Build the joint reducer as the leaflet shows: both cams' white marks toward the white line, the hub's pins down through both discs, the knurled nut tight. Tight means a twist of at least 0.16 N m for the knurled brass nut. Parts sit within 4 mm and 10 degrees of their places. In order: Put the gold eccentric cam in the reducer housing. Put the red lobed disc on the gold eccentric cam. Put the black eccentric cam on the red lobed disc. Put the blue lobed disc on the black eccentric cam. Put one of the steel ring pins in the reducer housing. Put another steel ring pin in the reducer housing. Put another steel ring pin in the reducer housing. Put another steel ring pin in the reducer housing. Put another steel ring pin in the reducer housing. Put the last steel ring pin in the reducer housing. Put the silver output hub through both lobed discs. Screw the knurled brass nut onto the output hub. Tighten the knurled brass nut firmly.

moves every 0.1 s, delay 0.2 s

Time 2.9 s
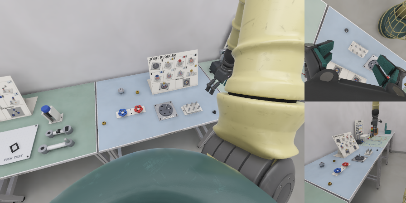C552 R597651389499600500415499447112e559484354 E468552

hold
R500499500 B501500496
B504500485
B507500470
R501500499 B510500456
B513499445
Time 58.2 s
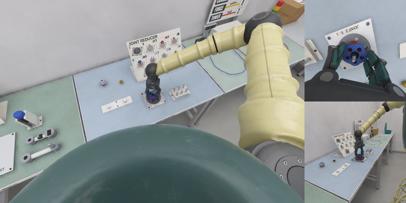C559 R502700380500600501402500519062e601576368 E488560

R500503501
R499501501
R499500499
R499500498
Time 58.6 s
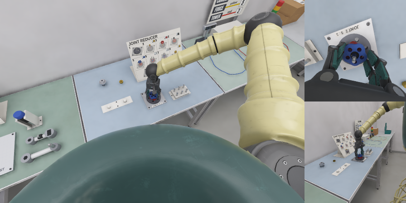C559 R502700380500600501402500519062e601577368 E488560

R500502499
R500504501
R500505501
R500503500
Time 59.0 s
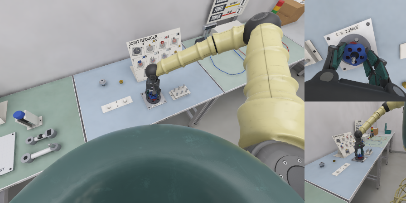C559 R502701380500600501402500519062e601577368 E488560

hold
hold
R500501500500500500514
hold
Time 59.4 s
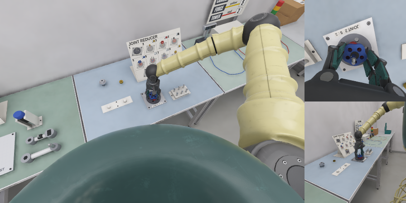C559 R502702380500600501402500519062e601577368 E488560

hold
hold
R499494499
R499484499499500500500
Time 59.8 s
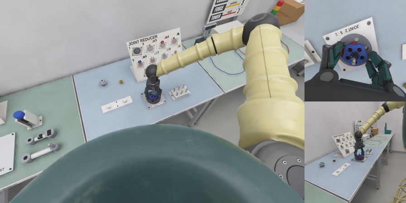C559 R502702380500600501402500519076e601578368 E488560

R500474500
R501467500500499500500
R509467502500496500500e519483492
R524471507499492500500
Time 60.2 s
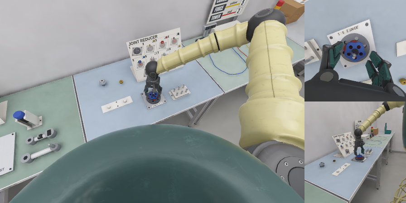C559 R502695380500600500402500519076e602574368 E488560

R539479512499488500500
R547485515500484500500
R551492515500482500500
R552497515499482499500e538497476
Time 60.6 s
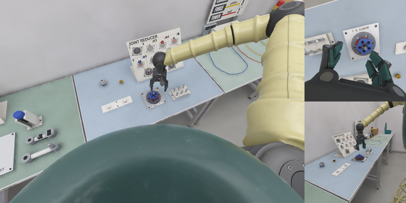C559 R514683384499600500400499505076e613566362 E488560

R549501515499484499500e534502477
R542506513500488500500e528502480
R529511509500492500500e515503489
R514515505e505506497
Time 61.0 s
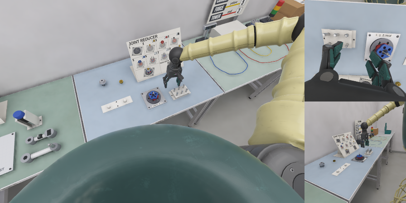C559 R535682390499600500402499480076e630563352 E488560

R503514501
R499509499501500499500
R499503500
hold
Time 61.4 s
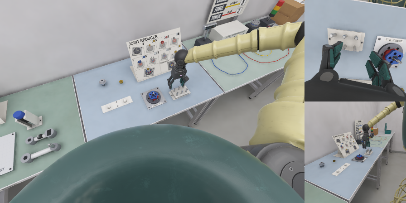C559 R541688392500600499403499475076e634566349 E488560

hold
hold
hold
hold
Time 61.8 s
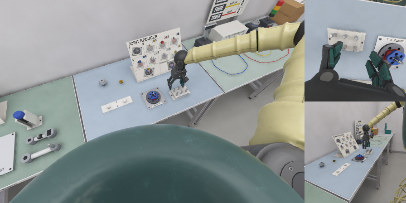C559 R541689392500600500403500475076e633567350 E488560

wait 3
R500499500
R500498500
hold
R499499499
hold
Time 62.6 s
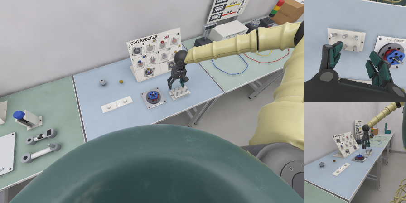C559 R541688392500600500403500475076e633566350 E488560

hold
R499504500500500500460
R499508500500500500460
R500510500500500500460
R500510500500500500471
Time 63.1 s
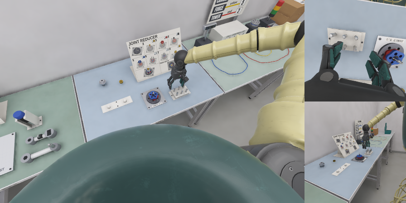C559 R541689392500600500403500475072e633567350 E488560

R500510500
R499511500
R499512500
R500513500
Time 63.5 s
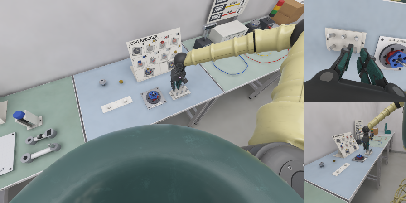C559 R541693392500600500403500475022e632568351 E488560

R500510499
R500505499
hold
hold
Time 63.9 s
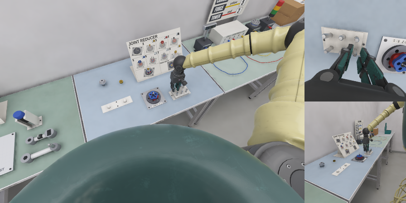C559 R541698392500600500403500475022e630571352 E488560

R499500499
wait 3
R500500500500500500478
hold
hold
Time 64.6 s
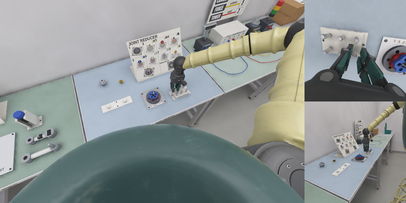C559 R541699392500600500403500475022e630571352 E488560

hold
hold
hold
R499493500
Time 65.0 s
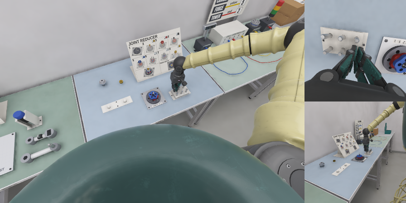C559 R541699392500600500403500475004e630571352 E488560

R499482500
R495470498500502500500e506488495
R486461495500504500500e503484497
R474460491500506499500e493484504
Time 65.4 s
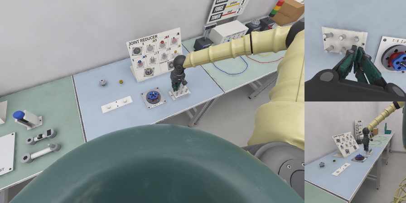C559 R541696392500600500403500475003e631569351 E488560

R463466488500508499500
R456476485499509500500
R451483484499509500500
R451491483500510500500
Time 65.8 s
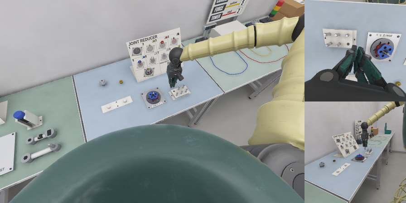C559 R531680389500600501401500484003e629563353 E488560

R450498483500510500500e461503522
R450507483500509500500e459510522
R452516484500508501500
R462524487500507501500
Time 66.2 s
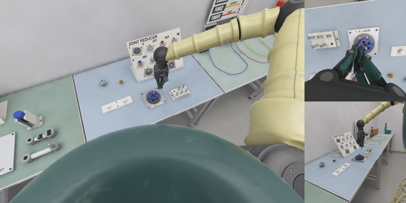C559 R510676382500600500400500498003e614561362 E488560

R476531492500505501500
R489532496500503501500
R497526498
R500517500
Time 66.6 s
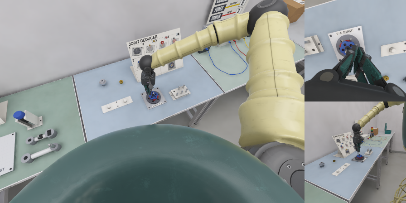C559 R494686376500600500400500508003e598568369 E488560

R501509500
R501504500
Re501503500
R500500500
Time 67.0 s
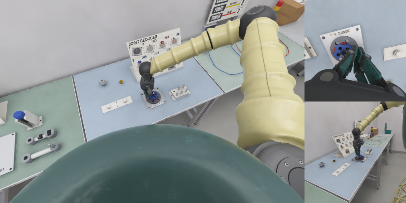C559 R493694376500600499400500509003e595573370 E488560

hold
hold
R500500500
R502502500501500500500
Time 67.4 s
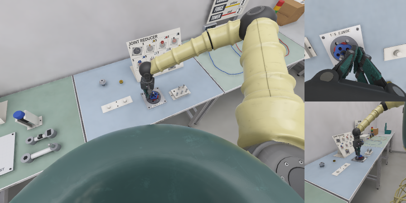C559 R493694376500600500400500509003e595573370 E488560

R502503500
R501504500
R500503500
R500503499
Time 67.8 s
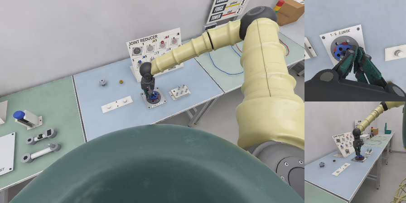C559 R494695376500600500400500509003e596573370 E488560

R499502499
R499502500
R500502500
R500502500
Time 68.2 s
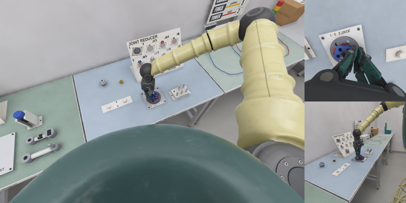C559 R494696376500600500400500509003e595574370 E488560

R500503500
R500505500
R500504500
R500502500
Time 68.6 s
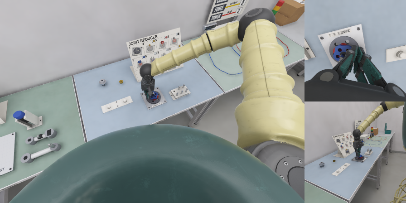C559 R494697376499600500400499509003e595575370 E488560

hold
hold
R500499499500500500517
hold
